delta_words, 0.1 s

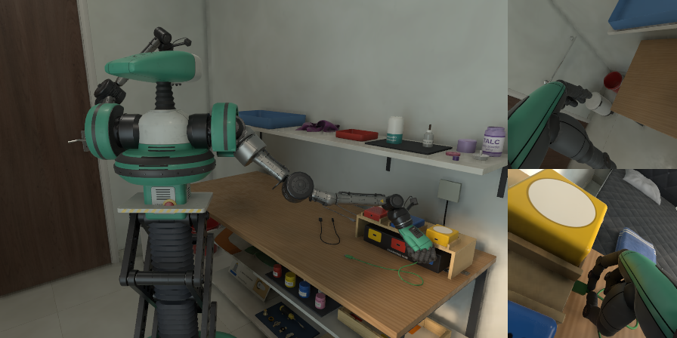R 557 599 993, 10 99 11, 55 4 -83, 0, tips 17 38 107, 23 53 109, 7 45 63, -10 43 57, -22 41 51. L -365 10 1587, 0 100 0, -2 0 -100, 96, tips 15 12 123, 21 -106 124, 4 -106 125, -13 -107 122, -28 -104 102. Base. Camera 636, 0 26 97, 100 1 0

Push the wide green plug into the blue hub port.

R right 8 up 3 away 10 ccw 1 tipright 1 open 1t501507496i498491494m500500500r500500500l500501499 L right 2 down 1 away 2 tipaway 0 B500500500
